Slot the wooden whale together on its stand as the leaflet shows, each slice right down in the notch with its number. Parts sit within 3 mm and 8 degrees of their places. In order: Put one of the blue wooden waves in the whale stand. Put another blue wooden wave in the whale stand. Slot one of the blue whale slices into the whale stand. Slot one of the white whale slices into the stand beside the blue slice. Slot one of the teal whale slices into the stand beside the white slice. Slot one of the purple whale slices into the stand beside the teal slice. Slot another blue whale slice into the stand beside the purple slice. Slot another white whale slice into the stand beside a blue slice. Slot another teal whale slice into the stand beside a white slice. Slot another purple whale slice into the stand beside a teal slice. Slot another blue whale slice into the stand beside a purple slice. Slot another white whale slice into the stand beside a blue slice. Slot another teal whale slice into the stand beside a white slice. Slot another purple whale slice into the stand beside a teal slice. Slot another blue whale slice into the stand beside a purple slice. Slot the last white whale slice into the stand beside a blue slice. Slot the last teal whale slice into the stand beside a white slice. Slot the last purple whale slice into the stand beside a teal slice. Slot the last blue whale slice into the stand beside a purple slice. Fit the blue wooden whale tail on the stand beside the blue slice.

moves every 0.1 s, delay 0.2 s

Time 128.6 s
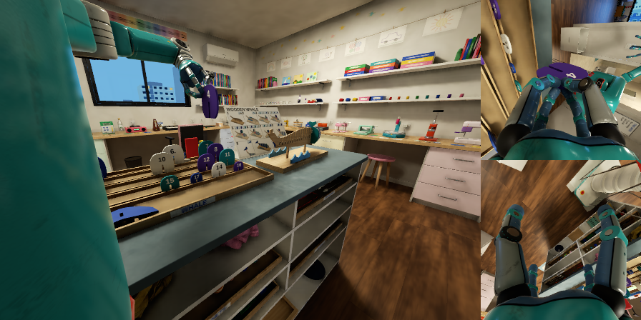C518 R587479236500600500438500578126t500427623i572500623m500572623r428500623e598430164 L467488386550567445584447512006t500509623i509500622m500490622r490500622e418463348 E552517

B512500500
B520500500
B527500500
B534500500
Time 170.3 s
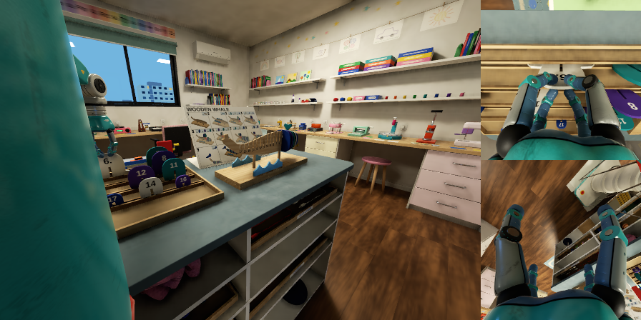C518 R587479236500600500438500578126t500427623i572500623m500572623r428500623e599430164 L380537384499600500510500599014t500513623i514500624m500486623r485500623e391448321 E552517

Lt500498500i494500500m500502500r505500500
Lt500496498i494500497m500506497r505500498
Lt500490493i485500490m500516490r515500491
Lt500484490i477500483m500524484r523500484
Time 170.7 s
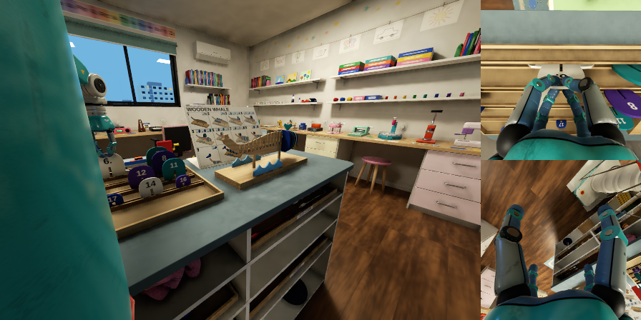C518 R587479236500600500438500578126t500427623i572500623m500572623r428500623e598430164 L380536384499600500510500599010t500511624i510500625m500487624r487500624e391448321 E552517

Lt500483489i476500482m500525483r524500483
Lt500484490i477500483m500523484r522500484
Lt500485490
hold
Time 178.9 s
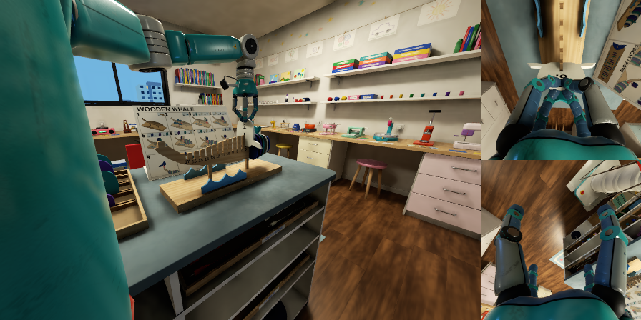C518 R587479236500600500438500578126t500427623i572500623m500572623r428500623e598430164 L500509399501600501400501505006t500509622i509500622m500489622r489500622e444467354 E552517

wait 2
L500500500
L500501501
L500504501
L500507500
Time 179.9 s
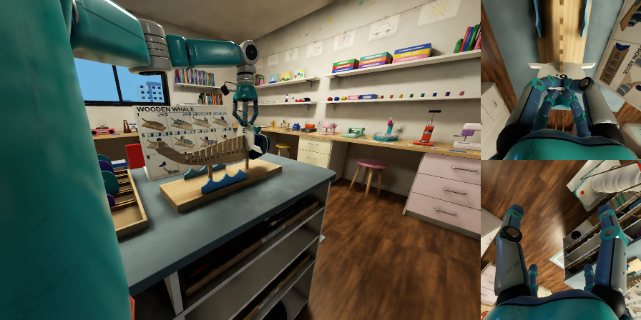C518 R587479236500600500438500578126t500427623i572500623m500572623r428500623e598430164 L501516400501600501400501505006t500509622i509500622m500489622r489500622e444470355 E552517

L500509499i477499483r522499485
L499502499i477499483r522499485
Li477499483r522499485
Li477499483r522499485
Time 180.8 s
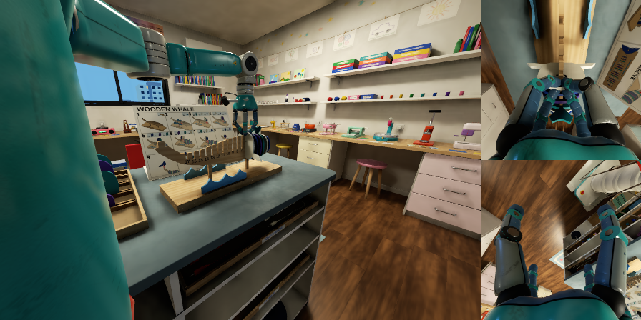C518 R587479236500600500438500578126t500427623i572500623m500572623r428500623e598430164 L500521400501600501400501505007t500510622i510500623m500489623r489500622e443472355 E552517

Lt500504500i504500500m500496500r497500500
Lt500507500i508500500m500493500r493500500
hold
Lm500497500r497500500
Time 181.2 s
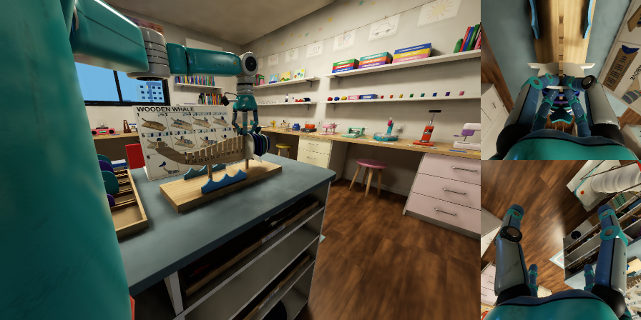C518 R587479236500600500438500578126t500427623i572500623m500572623r428500623e598430164 L500521400501600501400501505017t500515623i514500623m500484623r484500623e443472355 E552517

Li502500500
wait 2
L500498500
hold
L499496499
L497489499
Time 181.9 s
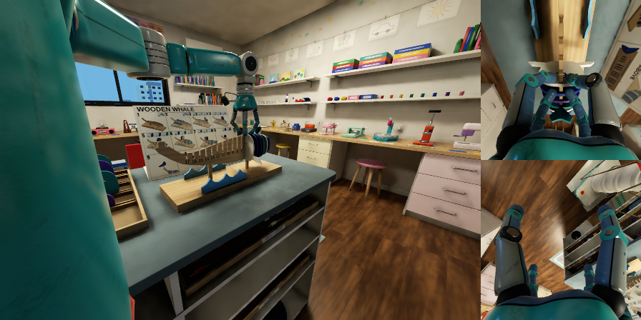C518 R587479236500600500438500578126t500427623i572500623m500572623r428500623e598430164 L501520400501600501400501505024t500519623i519500623m500481623r481500622e443472355 E552517

L492481498500501500500
L477481495500506500500
L460486493501512500500
L447493492500518500500
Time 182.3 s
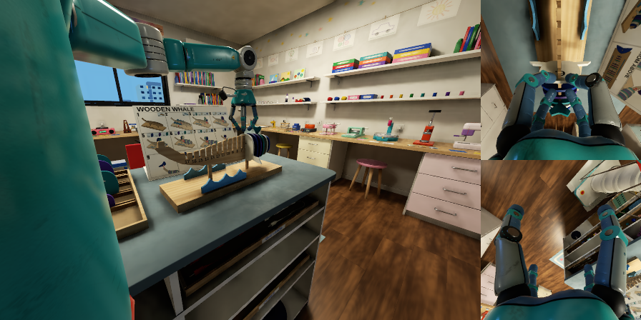C518 R587479236500600500438500578126t500427623i572500623m500572623r428500623e598430164 L496515399501600501400501509024t500519623i519500623m500481623r481500622e439469354 E552517

L440499490500522500500
L438501489500523500500
L438501489500523500500
L439501490500523500500
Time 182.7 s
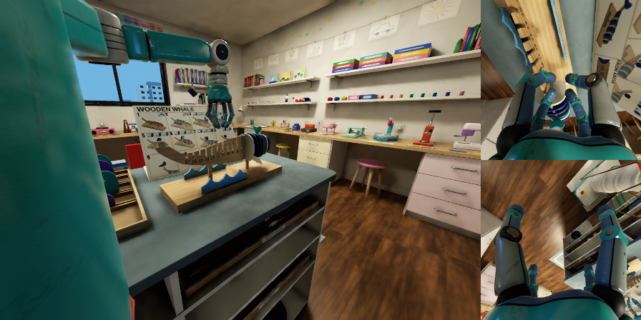C518 R587479236500600500438500578126t500427623i572500623m500572623r428500623e598430164 L472514395501600501408500538024t500519623i519500623m500481623r481500622e417463347 E552517

L438501490500523501500
L438501490500523501500
L438501490500523500500
L439501490500523500500e480479469
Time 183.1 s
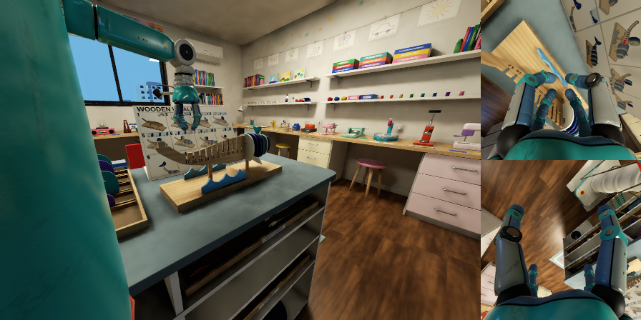C518 R587479236500600500438500578126t500427623i572500623m500572623r428500623e599430164 L445515390501600501426500567024t500519623i519500623m500481623r481500622e401451333 E552517

L438501490500523501500e482484471
L438501490500523501500e485487474
L438501490500523501500e487490476
L438501490500524500500
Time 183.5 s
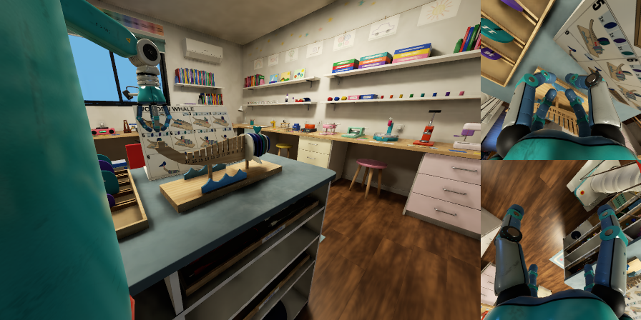C518 R587479236500600500438500578126t500427623i572500623m500572623r428500623e599430164 L419516386501600501452500588024t500519623i519500623m500481623r481500622e393443320 E552517

L439501491500524500500
L439503491500523501500
L441507491500523501500
L446511491500521500500
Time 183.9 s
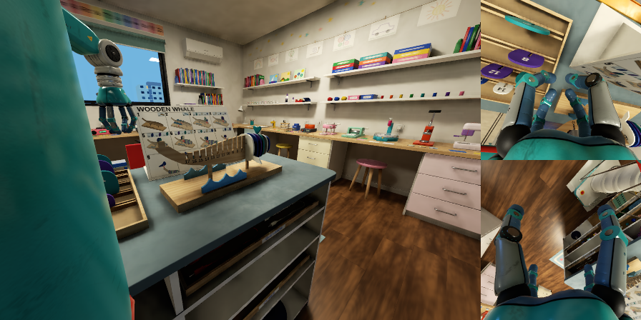C518 R587479236500600500438500578126t500427623i572500623m500572623r428500623e599430164 L393517381501600500484500599024t500519623i519500623m500481623r481500622e389441313 E552517

L457514493500517500500e492511497
L472515496501511501500
L486514498
L494508499
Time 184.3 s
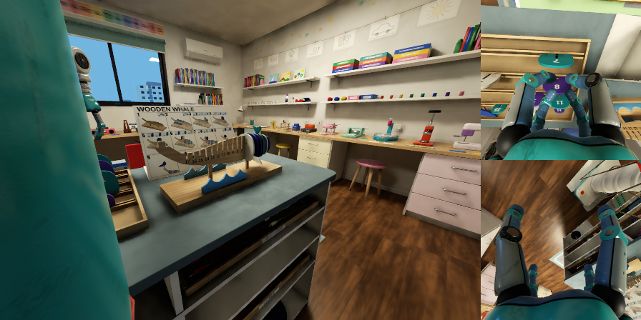C518 R587479236500600500438500578126t500427623i572500623m500572623r428500623e599430164 L374523378501600501509499600024t500519623i519500623m500481623r481500622e386445311 E552517

hold
hold
hold
hold
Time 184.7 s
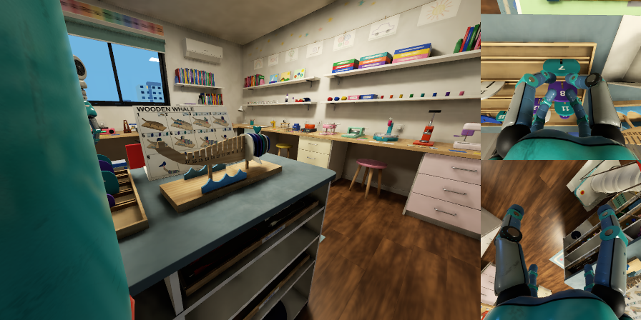C518 R587479236500600500438500578126t500427623i572500623m500572623r428500623e599430164 L372526378500600501510499600024t500519623i519500623m500481623r481500622e386446312 E552517

hold
hold
L501499500
hold
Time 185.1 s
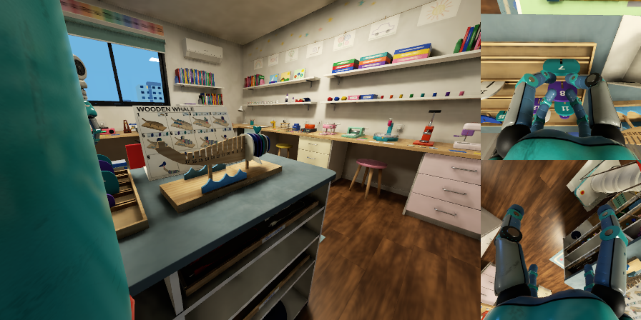C518 R587479236500600500438500578126t500427623i572500623m500572623r428500623e599430164 L372525378500600501510499600024t500519623i519500623m500481623r481500622e386446312 E552517

hold
hold
hold
hold
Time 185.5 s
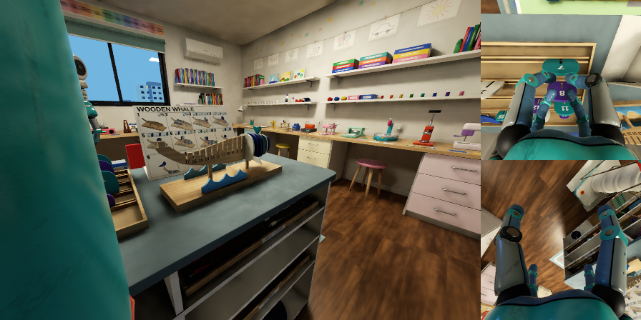C518 R587479236500600500438500578126t500427623i572500623m500572623r428500623e599430164 L373525378500600501510499600024t500519623i519500623m500481623r481500622e386446312 E552517

hold
L500507499499501500500
L500515499
L500519500
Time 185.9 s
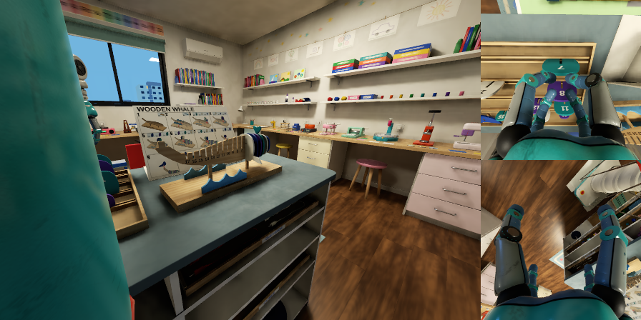C518 R587479236500600500438500578126t500427623i572500623m500572623r428500623e599430164 L373527378500600500510500599024t500519623i519500623m500481623r481500622e386446312 E552517

L500519500t500498500i498500500m500502500r502500500
L500515499t500497499i494500498m500506498r505500498
L500511500t500499500i498500500m500502500r502500500
Lt500497499i494500498m500506498r506500498
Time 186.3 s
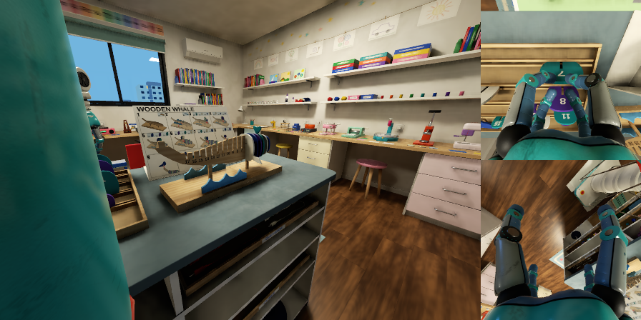C518 R587479236500600500438500578126t500427623i572500623m500572623r428500623e599430164 L373535378500600500511500599021t500517622i517500623m500483623r483500622e387448315 E552517

Lt500491496i487500493m500513493r513500494
L500499499t500499500i498500499m500502499r501500500
Lt500497499i495500498m500505498r504500498
Lt500492496i486500493m500513494r512500494
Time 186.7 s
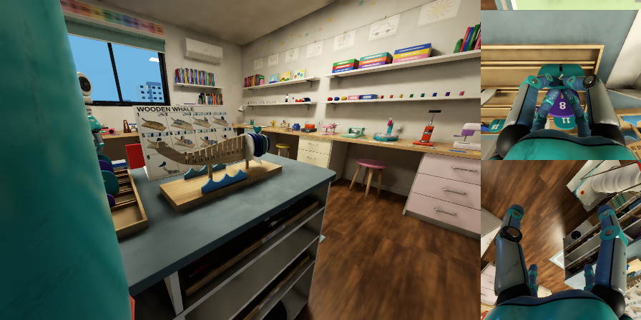C518 R587479236500600500438500578126t500427623i572500623m500572623r428500623e599430164 L373536378500600500511500599010t500513621i511500620m500489620r489500620e387448316 E552517

Lt500487492i480500487m500519488r519500488
Lt500489493i481500488r517500489
hold
Lt500490494m500518488
hold
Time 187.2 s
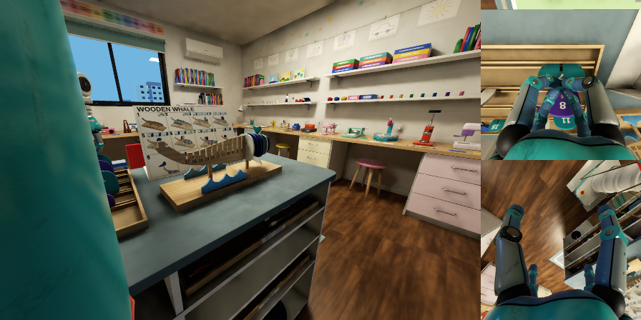C518 R587479236500600500438500578126t500427623i572500623m500572623r428500623e599430164 L373536378500600500511500599007t500511620i511500620m500490620r490500620e387448316 E552517

hold
L500488500
L501475500
L507461500
L516452502500498500500
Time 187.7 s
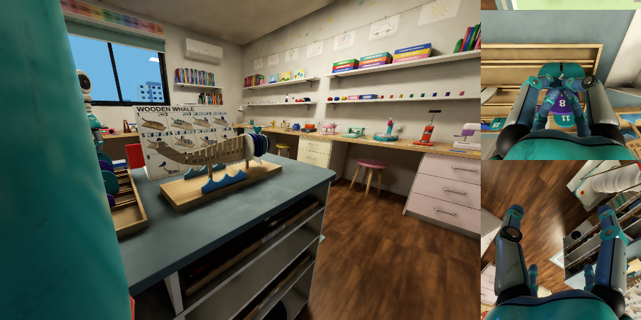C518 R587479236500600500438500578126t500427623i572500623m500572623r428500623e599430164 L373532378500600500511500599007t500511620i511500620m500490620r490500620e387447314 E552517

L527448504500490500500e501487489
L537450505499482500500e503488493
L547456506499477500500
L554465507500475499500
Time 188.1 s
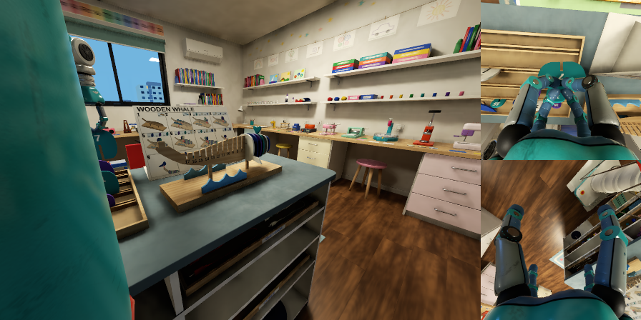C518 R587479236500600500438500578126t500427623i572500623m500572623r428500623e599430164 L384511380500600500497500600007t500511620i510500620m500490620r490500620e387441310 E552517

L560476508500475499500
L563484508499475500500
L564490508499475500500
L565493509500475499500
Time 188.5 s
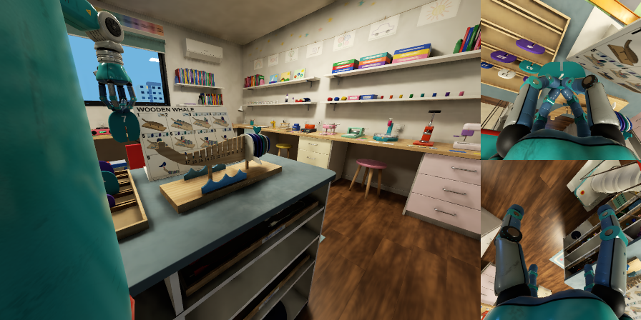C518 R587479236500600500438500578126t500427623i572500623m500572623r428500623e599430164 L409500383500600500461500592007t500511620i510500620m500490620r490500620e392438314 E552517

L565493508500475499500
L565493508500475500500t500491495i481499487r516499490
L565493509500475500500
L564493509500475499500
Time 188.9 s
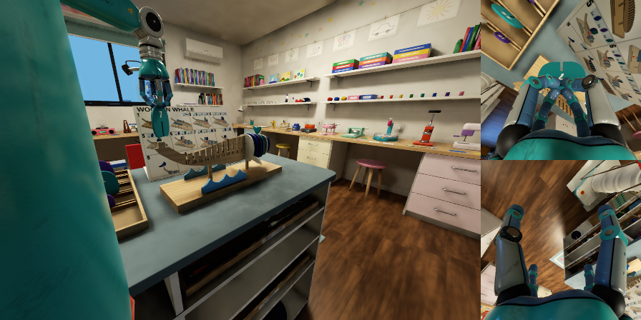C518 R587479236500600500438500578126t500427623i572500623m500572623r428500623e599430164 L438497387500600499431500572007t500511620i510500620m500490620r490500620e399444327 E552517

L564493509500475499500
L565493509500475500500e549539541
L566494509500475500500e557525533
L566493508501475500500e558509523
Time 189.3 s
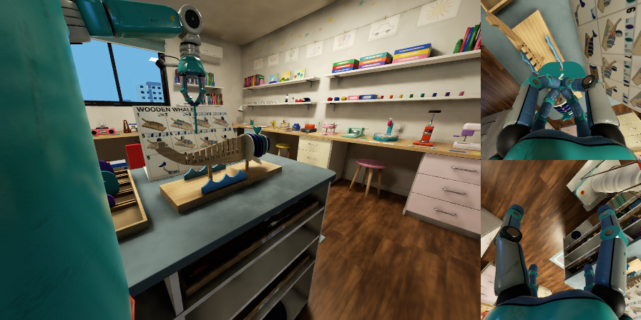C518 R587479236500600500438500578126t500427623i572500623m500572623r428500623e599430164 L465495392500600499409500542007t500511620i510500620m500490620r491500620e414462345 E552517

L559495506500477500500e554498515
L550497505500481500500e546496508
L534503504501488499500e531500505
L519508503501495499500i481499487m501518487r516499490e515504502
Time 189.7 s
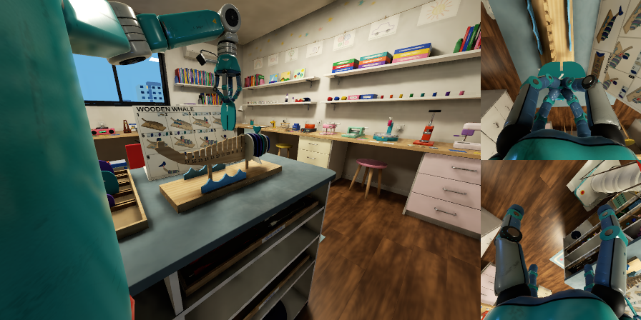C518 R587479236500600500438500578126t500427623i572500623m500572623r428500623e598430164 L491493395500600499401500510007t500511620i510500620m500490620r491500620e438463353 E552517

L507505501i481499487m501518487r516499490e506501501
L501501499i481499487m501518487r516499490e500500500
Li481499487m501518487r516499490
Li481499487m501518487r516499490
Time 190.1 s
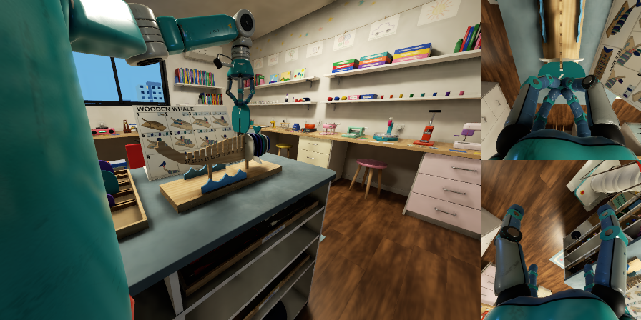C518 R587479236500600500438500578126t500427623i572500623m500572623r428500623e598430164 L497496396500600500400500506007t500511620i511500620m500490620r491500620e442463354 E552517

Li481499487m501518487r516499490
Li481499487m501518487r516498490
Li481498487m501519487r516498490
Li481498487m501519487r516498490
Li480498487m501519487r516498490
L499498499i480498487m501519487r516498490
Li480498487m501519487r516498490
Li480498487m501519487r516498490
L499498500i480498487m502519487r516498490
Li480498487m502519487r516498490
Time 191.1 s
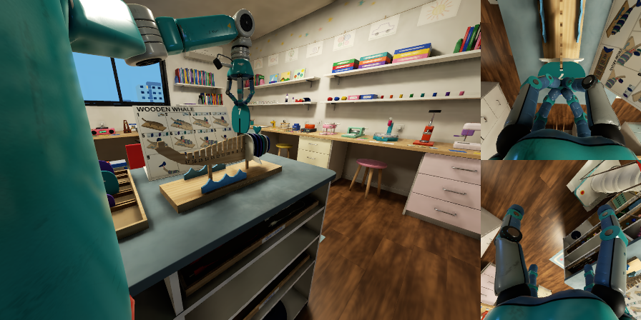C518 R587479236500600500438500578126t500427623i572500623m500572623r428500623e598430164 L496496396500600500400500506007t500511620i510500620m500490620r491500620e442464354 E552517

Li480498487m502519487r516498490
Li480498487m502519487r516498490
Li480498487m502519487r516498490
Li480498487m502519487r516498490
Li480498487m502519487r516498490
Li480498486m502519487r516498490
Li480498486m502519487r516498490
L500500499i480498486m502519487r516498490
L501503499501502500500t500492495i480498486m502519487r515498490
L502507500i480498486m502519487r515498490
L500511500501501500500i480498486m502519487r515498490
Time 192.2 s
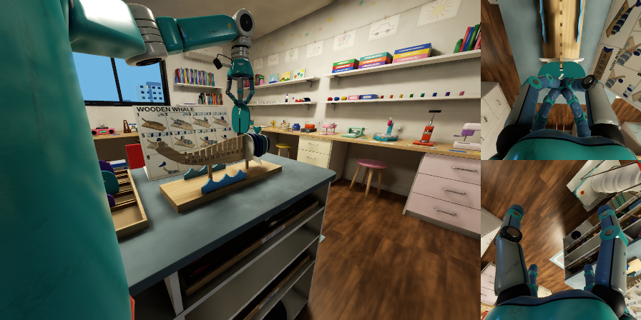C518 R587479236500600500438500578126t500427623i572500623m500572623r428500623e598430164 L497496396500600500400500506007t500511620i510500620m500490620r491500620e442464354 E552517

L499516499i480498486m502519487r515498490
L499520499i480498487m502519487r515498490
L499520499i480498487m502519487r515498490
L499516499i480498487m502519487r515498490
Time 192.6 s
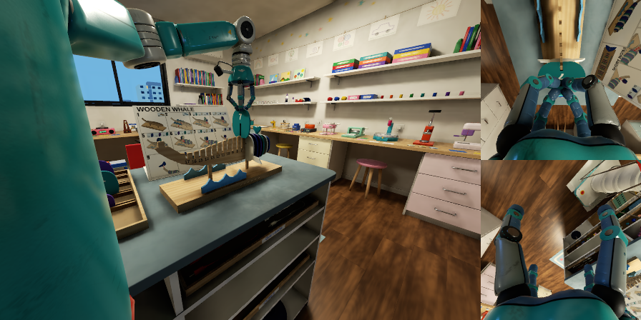C518 R587479236500600500438500578126t500427623i572500623m500572623r428500623e598430164 L497502396500600501400500508007t500511620i510500620m500490620r491500620e440467354 E552517

L499509500i480498487m502519487r515498490
L499503499i480498486m502519487r515498490
L500499499i480498486m502519487r515497490
Li480498486m502519487r515497490
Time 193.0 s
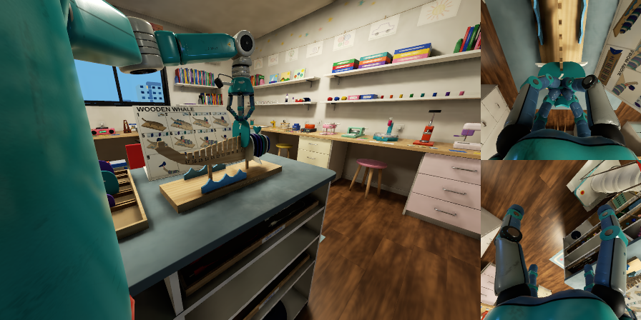C518 R587479236500600500438500578126t500427623i572500623m500572623r428500623e598430164 L497509396500600501400500508007t500511620i510500620m500490620r491500620e439468354 E552517

Li480498486m502519487r515497490
Li480498486m502519487r515497490
Lt501492496i480498486m502519487r515497490
L500499500i480497486m502519487r515497490
L500500500i480497486m502519487r515497490
L500502500i480497486m502519486r515497490
L500505500t501492495i480497486m502519486r515497490
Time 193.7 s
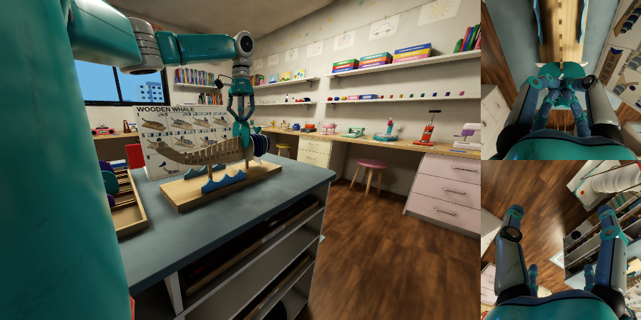C518 R587479236500600500438500578126t500427623i572500623m500572623r428500623e598430164 L497509396500600501400500508007t500511620i510500620m500490620r491500620e439469354 E552517

L499508500t501492495i480497486m503519486r515497490
L499511500i480497486m503519486r515497490
L499514499t501492496i480497486m503519486r515497490
L499516499t501492496i480497486m503519486r515497490
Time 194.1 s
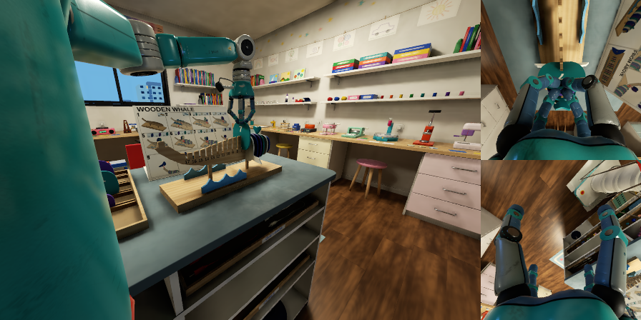C518 R587479236500600500438500578126t500427623i572500623m500572623r428500623e598430164 L497512396500600501400500508007t500511620i510500620m500490620r491500620e439470354 E552517

L499516500t501492496i480497486m503519486r515497490
L500512500i480497485m503519486r515497490
L499507499t501492495i480497485m503519486r515497490
L499502499t501492495i480497486m503519486r515497490
